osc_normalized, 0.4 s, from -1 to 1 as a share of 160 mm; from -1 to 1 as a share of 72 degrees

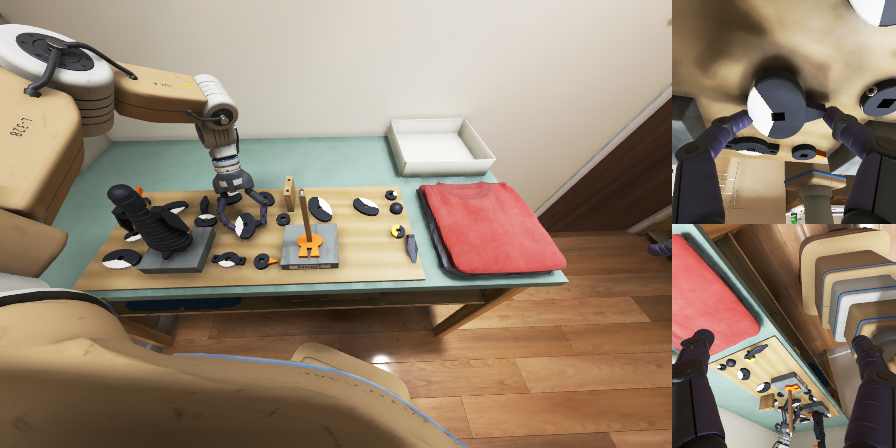R 323 -318 1040, 5 26 -97, -98 18 0, 126, tips 0 -74 146, 0 74 147. L 369 386 814, -33 -22 -92, 58 -82 -1, 65, tips 0 44 146, 0 -37 146. Base. Head 20 52. Camera 98 26 1297, 58 21 -79, 34 -94 0

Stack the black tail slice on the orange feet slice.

[-0.003, -0.001, 0.001, 0.000, 0.000, 0.000, -1.00, 0.000, 0.000, 0.000, 0.000, 0.000, 0.000, 0.006, -0.194, 0.460, -0.002, 0.002, 0.223, 0.21, 0.000, 0.081, 0.035, 0.000, -0.113, 0.073, 0.000, 0.000, 0.000, 0.000, 0.000]
